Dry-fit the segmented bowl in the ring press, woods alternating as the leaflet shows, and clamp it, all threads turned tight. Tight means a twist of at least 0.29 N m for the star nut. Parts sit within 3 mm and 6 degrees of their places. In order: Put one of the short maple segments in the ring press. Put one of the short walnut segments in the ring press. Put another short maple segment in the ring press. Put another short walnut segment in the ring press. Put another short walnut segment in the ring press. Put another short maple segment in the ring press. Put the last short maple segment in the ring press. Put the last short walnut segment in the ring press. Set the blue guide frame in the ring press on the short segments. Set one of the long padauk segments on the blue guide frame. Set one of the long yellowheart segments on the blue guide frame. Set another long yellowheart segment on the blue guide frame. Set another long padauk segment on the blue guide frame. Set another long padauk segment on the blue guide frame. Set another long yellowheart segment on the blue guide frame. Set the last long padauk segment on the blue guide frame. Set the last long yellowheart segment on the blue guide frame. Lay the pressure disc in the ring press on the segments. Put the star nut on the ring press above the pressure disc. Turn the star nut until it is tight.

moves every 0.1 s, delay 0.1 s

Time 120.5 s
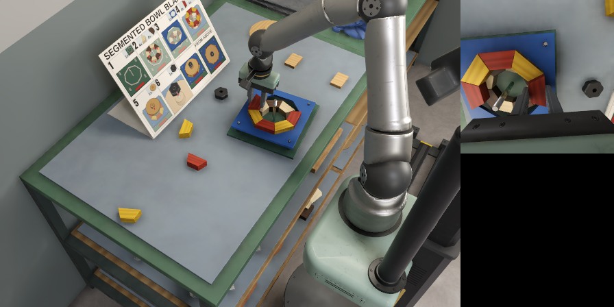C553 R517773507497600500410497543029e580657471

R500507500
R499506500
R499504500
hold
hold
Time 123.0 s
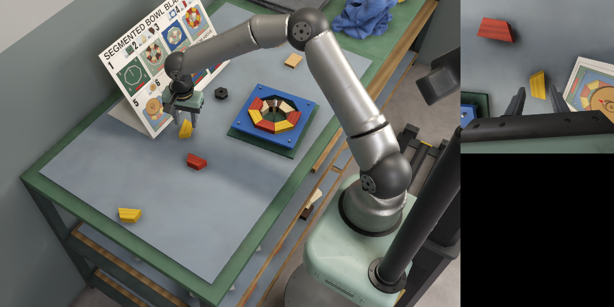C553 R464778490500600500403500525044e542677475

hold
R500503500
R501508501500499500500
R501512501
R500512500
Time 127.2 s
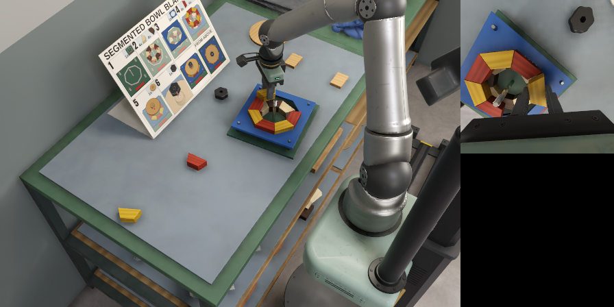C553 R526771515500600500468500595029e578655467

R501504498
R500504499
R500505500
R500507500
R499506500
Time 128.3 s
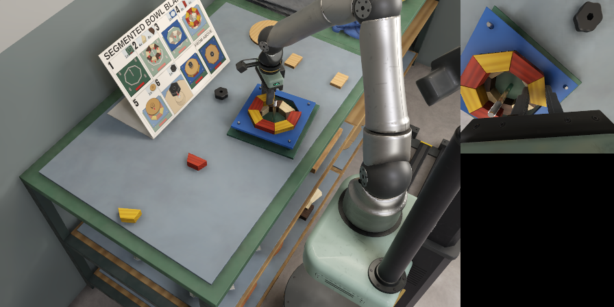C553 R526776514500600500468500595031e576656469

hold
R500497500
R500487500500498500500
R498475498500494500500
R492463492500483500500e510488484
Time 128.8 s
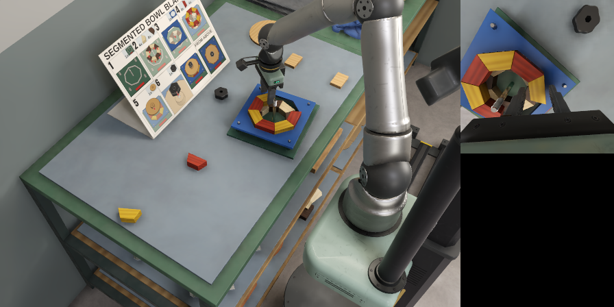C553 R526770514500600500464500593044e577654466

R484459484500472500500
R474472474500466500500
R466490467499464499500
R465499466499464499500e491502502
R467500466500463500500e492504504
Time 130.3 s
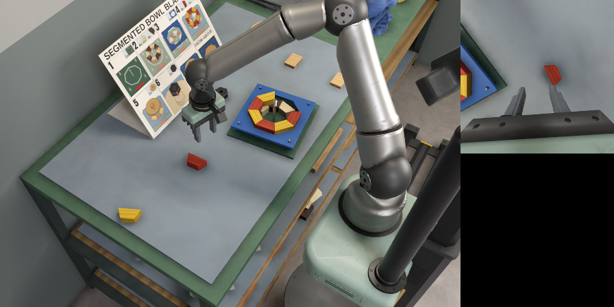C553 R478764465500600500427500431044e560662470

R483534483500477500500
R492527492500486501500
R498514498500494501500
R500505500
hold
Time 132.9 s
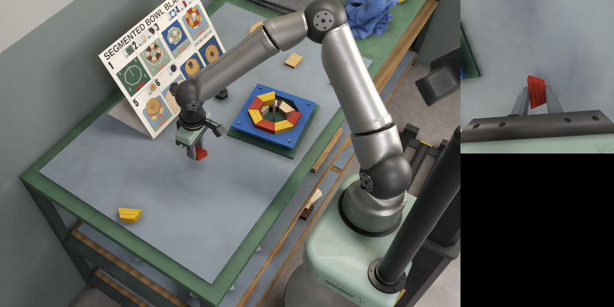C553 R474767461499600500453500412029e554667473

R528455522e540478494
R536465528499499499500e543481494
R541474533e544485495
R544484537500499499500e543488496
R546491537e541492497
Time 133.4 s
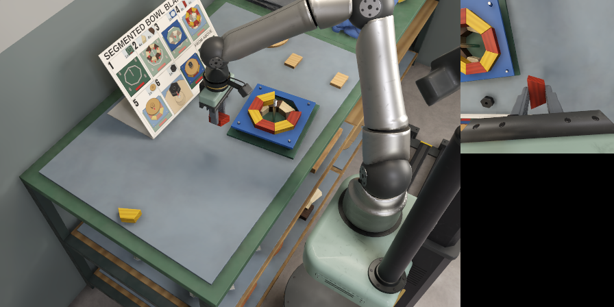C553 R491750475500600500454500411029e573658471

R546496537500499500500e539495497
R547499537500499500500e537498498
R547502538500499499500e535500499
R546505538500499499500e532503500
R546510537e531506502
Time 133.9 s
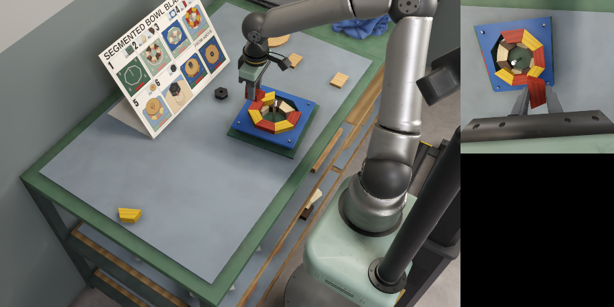C553 R517749496500600500456500410029e594656469

R545515535500499500500e528508505
R540524532e523512510
R533532526e517515514
R520533516e508514514
R508527507e501511511
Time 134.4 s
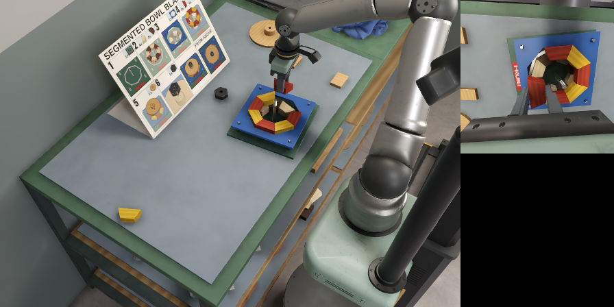C553 R538763513500600499457499410029e609663475

R501515502e498506506
R500504500e499501502
hold
hold
R500503500
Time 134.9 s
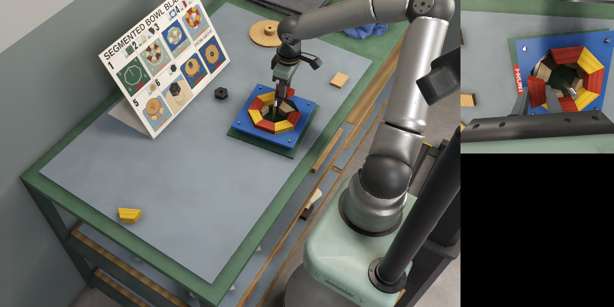C553 R539767514500600500457500410029e609665477

R500505500
R500509500
R500511499
R500509498
R499506498
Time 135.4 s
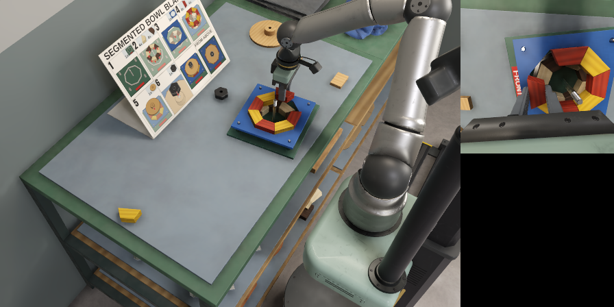C553 R539772513500600499457500410029e608666479

R499504499
R499504500
R500505500
R499507500
R500506500
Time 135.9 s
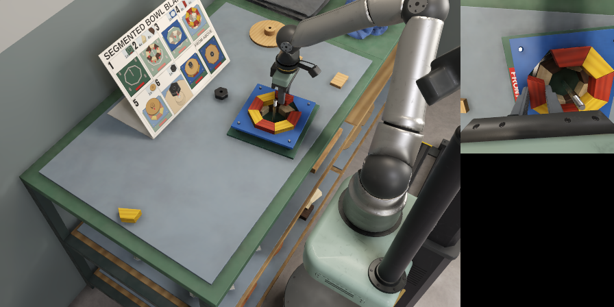C553 R538774513500600500457500410029e607667480

R500504501
hold
hold
hold
R500500500500500499515
hold
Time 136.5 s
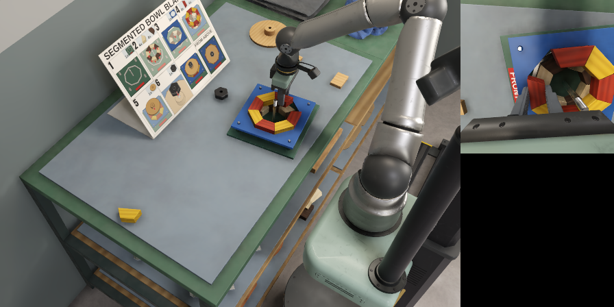C553 R538776513500600500456500410029e607668481

hold
hold
R500494500
R500482500e506494492
R499467499500499500500e507489486
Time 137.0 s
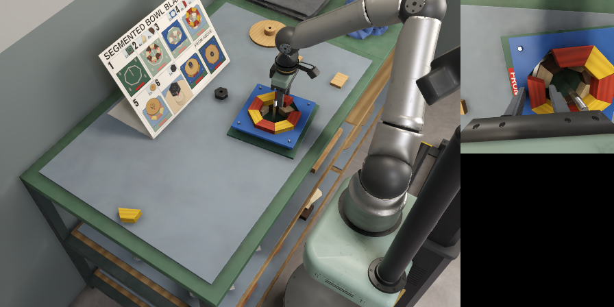C553 R538774513501600499457500410044e607666479

R496453497500498500500e506483479
R487452488500497500500e499481479
R476462478500497500500e490483484
R465477469500497500500e481488491
R458491463500497500500e474493497
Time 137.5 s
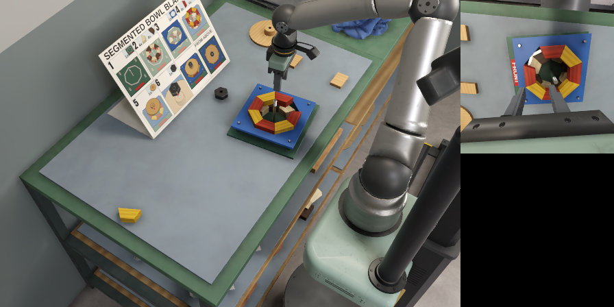C553 R531752507501600500460500408044e604658470

R455499461499497500500e470497501
R455500461499497500500e468498502
R456500461500496500500e467499503
R455500460500496501500e466501503
R455500461500496501500e464504503
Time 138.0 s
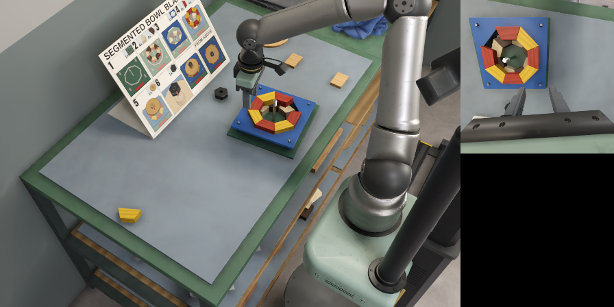C553 R507751485501600500467501406044e586657471

R456500461500496500500
R455500461499496500500
R455500460499496501500e460509500
R456500460500496501500e459510499
R456500461500496500500e457511496
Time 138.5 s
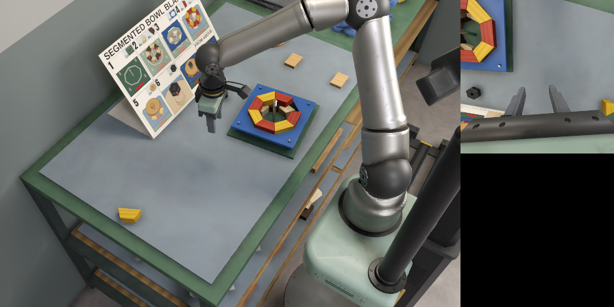C553 R485751465501600499473500404044e568660471

R455500461500496501500e456513493
R455500461500496501500e456515490
R456500460500496501500e455517487
R456501460500496500500e455519485
R456504461500496500500e455521482
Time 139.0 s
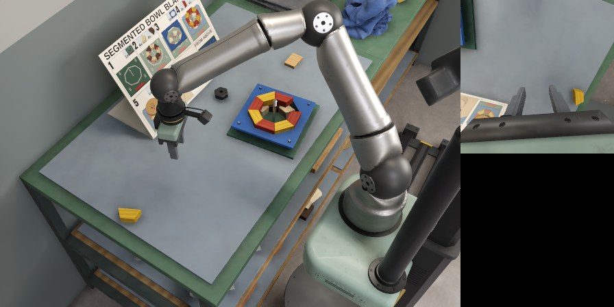C553 R458751441500600500481500402044e539670464

R456509462500497501500e455523479
R457516463500497501500e457526477
R460523465500497501500e459530476
R466533470500497501500e464532479
R474543477500497501500e470532484
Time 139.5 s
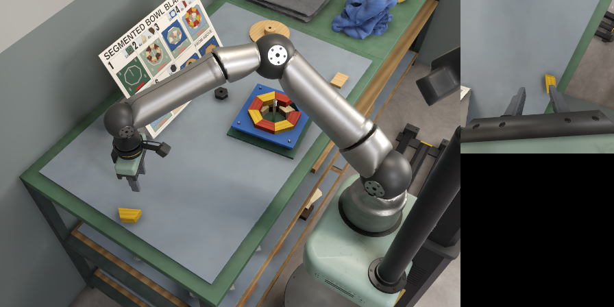C553 R437758422501600500487500401044e520681454

R483543486500498501500e479527491
R492536494500499501500
R498523499500499501500
R500510500
hold
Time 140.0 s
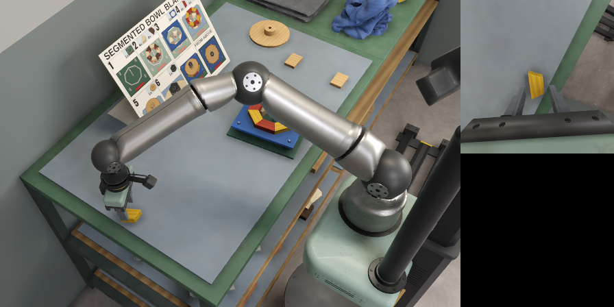C553 R429777415500600500490500400044e509694449

hold
hold
R500506501
R500511501
R500513500
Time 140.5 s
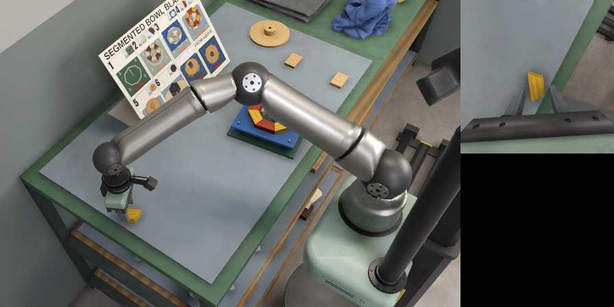C553 R429779415500600500490500400044e509694449

R500511500
R500508500
R500505500
R500503500
hold
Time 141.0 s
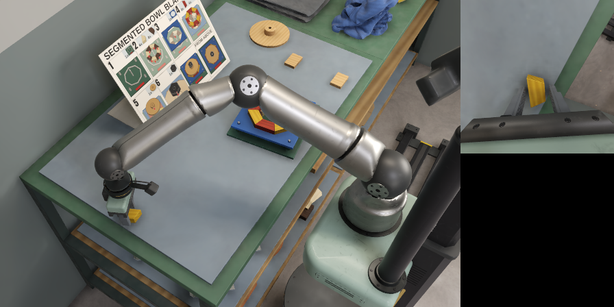C553 R429784415500600500490500400044e508697449

hold
hold
R500499500500500500474
hold
hold
hold
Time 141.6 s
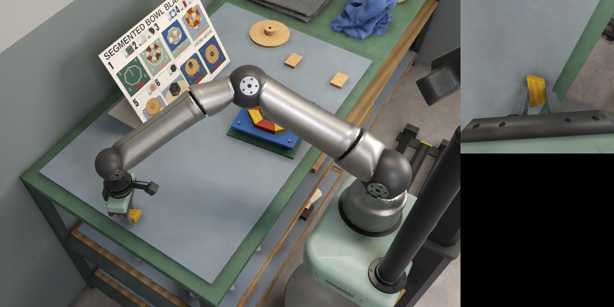C553 R429784415500600500490500400029e508697449

R501493500
R501480501500501500500
R504465504500503500500e510482502
R510453508500506500500e517474506
R521450515500509500500e526466511
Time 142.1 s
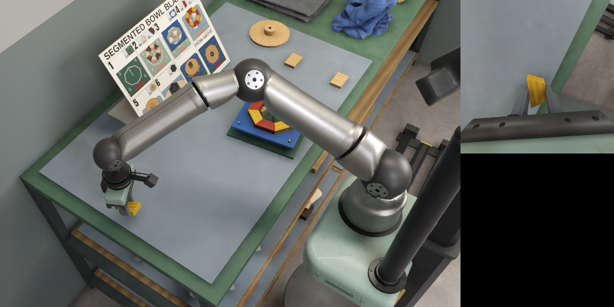C553 R430773416500600500487500401029e510692450

R532455523500510500500e535463517
R540466530500510499500e541464520
R545477535500511499500e545466520
R548486536500512499500e548468519
R550493537500513499500e549472516
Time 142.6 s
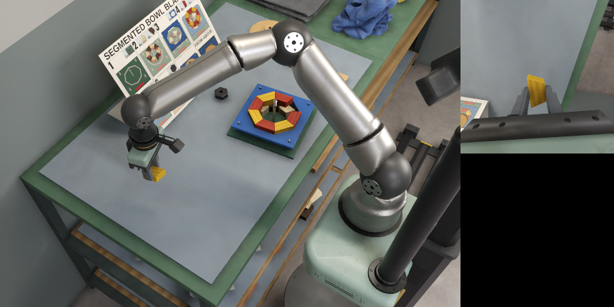C553 R450753431499600500468500405029e530673459

R550498538499513499500e549475512
R550500538499514499500e549477507
R551500538500514500500e548478503
R550500538500514500500e547480499
R550500537500514499500e545482495
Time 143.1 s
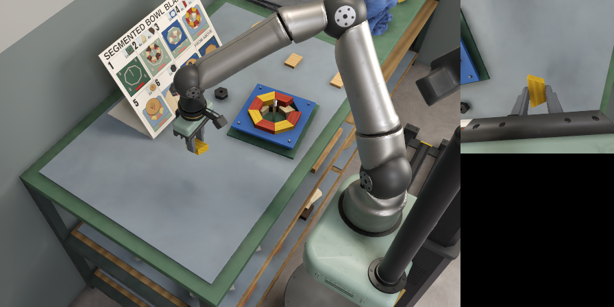C553 R477752452499600500445499417029e557659464

R550500537500514499500e542484492
R550500538500514499500e540485490
R550500538500514500500e537488488
R549500537500514500500e535490486
R550500537500513499500e531492486
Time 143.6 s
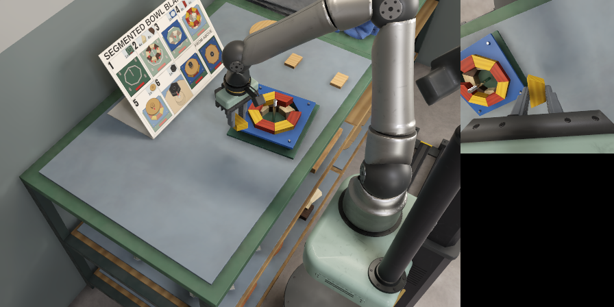C553 R505752473499600500424499435029e581650460

R550500538500512499500e528493487
R550500537500512500500e525495489
R550500537500512500500e524497491
R550500538500511499500e521499494
R545509535500510499500e518504502
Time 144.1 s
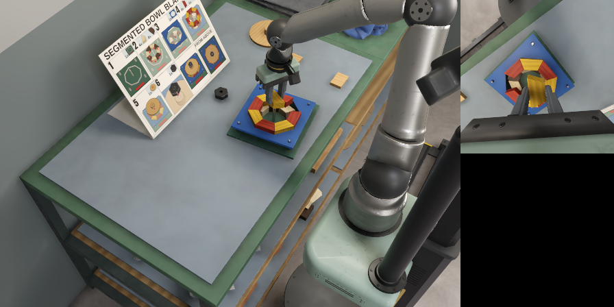C553 R532752494499600500411499454029e597646453

R537524528500509500500e514509514
R526533519500508500500e509512520
R512532509501505499500e502511521
R503523502501502499500e498508515
R500511500e498503506
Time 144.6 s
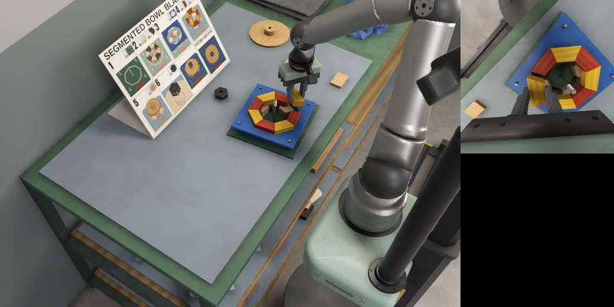C553 R546766505500600499406500467029e603651460

hold
hold
R499502500
R499505500500501500500
R499508500
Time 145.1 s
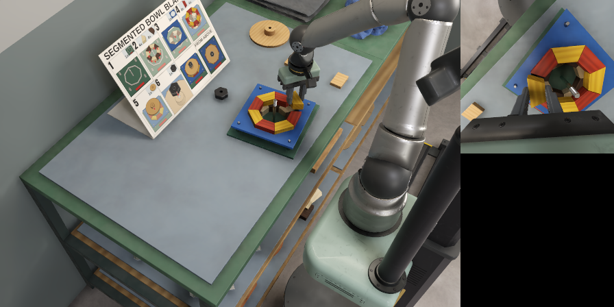C553 R546768505500600500406500467029e602652463

R500511499
R499510499
R498507499
R499504499
R499504500
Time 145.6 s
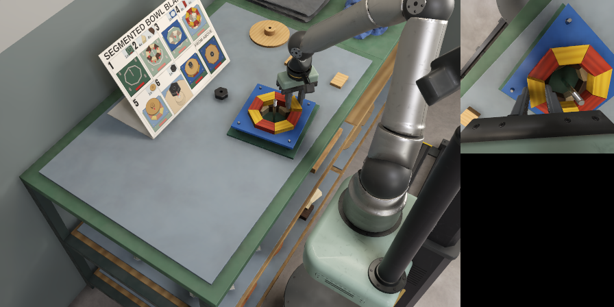C553 R546772504500600500405500467029e601654465

R500505500
R500506500
R501506500
R501504500
hold
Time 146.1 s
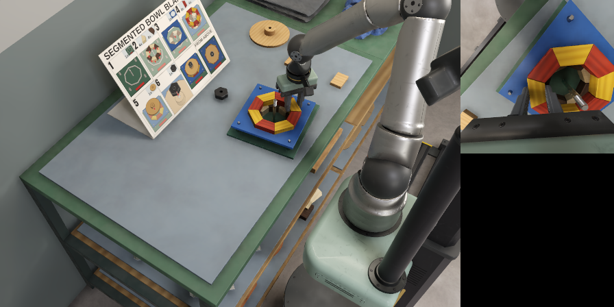C553 R546775505500600500405500468029e601655467

hold
R501501500499500500527
hold
hold
hold
R499493500
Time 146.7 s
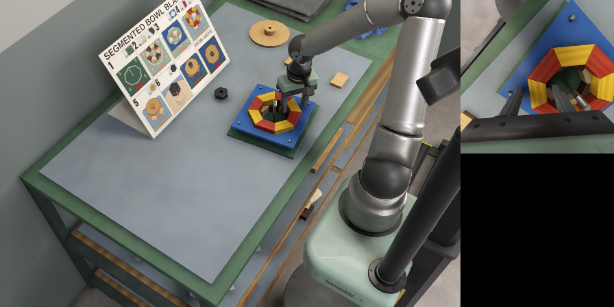C553 R546776505500600499405499468056e601655468

R499482500501500500500
R500468503502500500500
R499455509502500500500e506486474
R498458522503500501500e506493486
R496473540503501501500e504505508
